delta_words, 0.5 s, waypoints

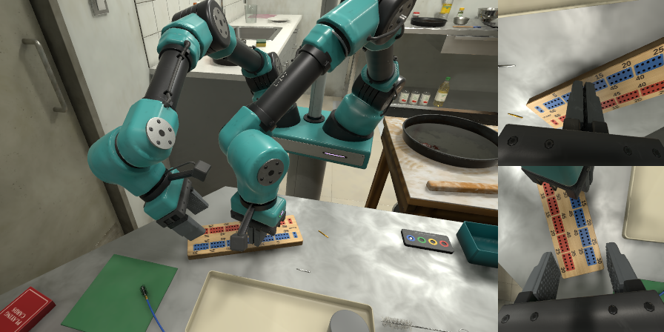R -111 413 395, 57 82 1, 4 -1 -100, 60. L 13 456 389, 0 100 0, -86 0 51, 2. Camera 503, -1 58 81, 100 1 0

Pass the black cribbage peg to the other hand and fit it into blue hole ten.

R right 0 L down 4 close 1
